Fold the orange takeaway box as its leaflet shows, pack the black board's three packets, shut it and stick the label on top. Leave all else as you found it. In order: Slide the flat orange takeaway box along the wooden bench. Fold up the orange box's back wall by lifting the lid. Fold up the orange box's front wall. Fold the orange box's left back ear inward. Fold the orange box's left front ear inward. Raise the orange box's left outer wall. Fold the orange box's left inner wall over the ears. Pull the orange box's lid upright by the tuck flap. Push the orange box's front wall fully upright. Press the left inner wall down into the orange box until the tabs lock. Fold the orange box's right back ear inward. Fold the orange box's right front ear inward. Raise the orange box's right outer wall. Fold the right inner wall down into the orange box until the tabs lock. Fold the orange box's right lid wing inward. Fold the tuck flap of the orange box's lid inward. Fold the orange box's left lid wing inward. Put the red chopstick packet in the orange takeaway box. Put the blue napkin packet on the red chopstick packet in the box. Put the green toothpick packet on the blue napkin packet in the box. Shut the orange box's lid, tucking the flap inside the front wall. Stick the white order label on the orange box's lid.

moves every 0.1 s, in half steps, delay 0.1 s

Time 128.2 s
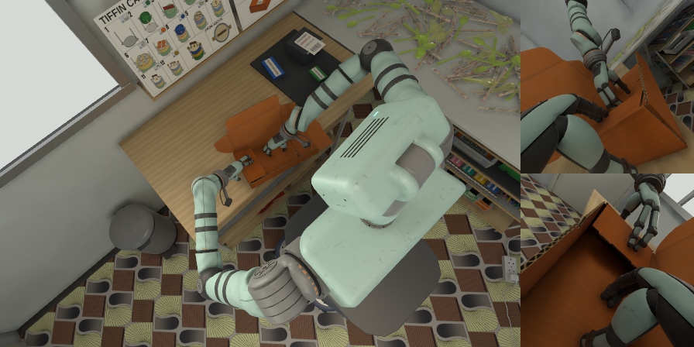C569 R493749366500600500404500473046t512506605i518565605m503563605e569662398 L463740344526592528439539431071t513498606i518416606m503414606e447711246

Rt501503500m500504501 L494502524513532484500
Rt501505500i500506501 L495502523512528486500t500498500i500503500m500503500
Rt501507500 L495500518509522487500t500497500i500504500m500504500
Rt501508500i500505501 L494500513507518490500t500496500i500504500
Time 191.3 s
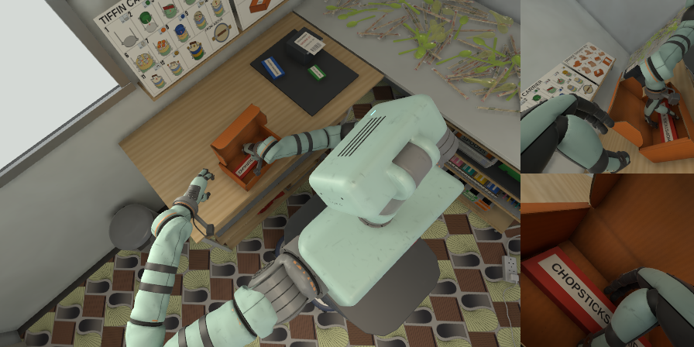C569 R470748360501600500425501566070t513497605i518580606m503580605e560712363 L445690313507594534482535408036t513485604i518437606m504437605e431653204

Rm500503500
hold
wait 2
R503486499
R503468499
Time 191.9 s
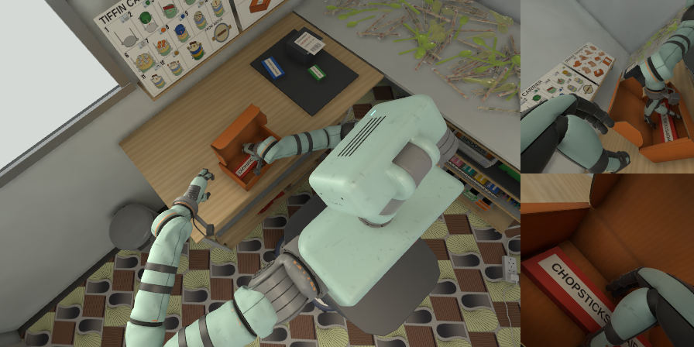C569 R470748360501600500425501566078t513494605i518584606m503585605e560712363 L445690313507594534482535408036t513485604i518437606m504437605e431653204

R507440497
R513406492
R538404489498502499500e497504493
R573430490496502495500
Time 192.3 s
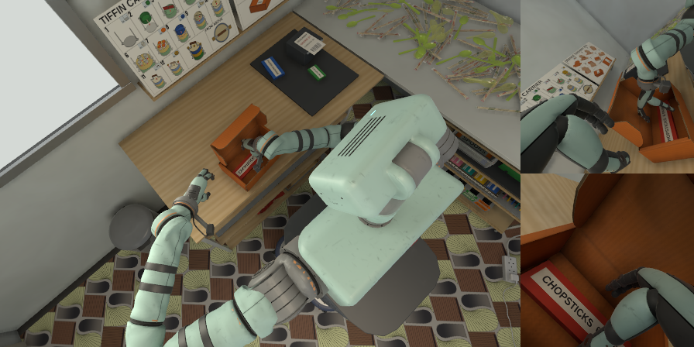C569 R471735360500600499425501566078t513494605i518584606m503585605e559712362 L445690313507594534482535408036t513485604i518437606m504437605e431653204

R597460506495500492500
R605482533
R600494558498500496500e591504526
R592498575e596488539
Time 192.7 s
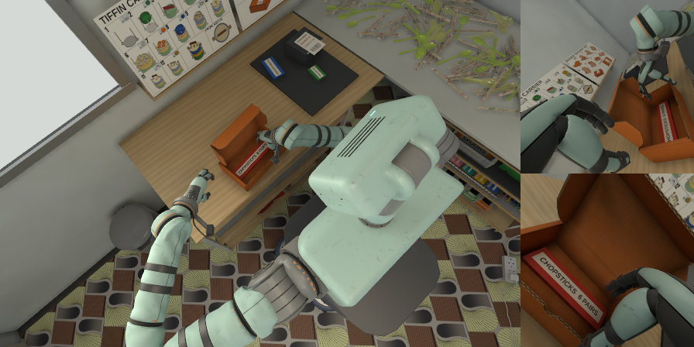C569 R487725360503600497425504566078t513494605i518584606m503585605e570717361 L445689312507594534482535408036t513485604i518437606m504437605e431653204

R587500583
R586500585501496498500
R588500581502492501500
R591500576502488501500
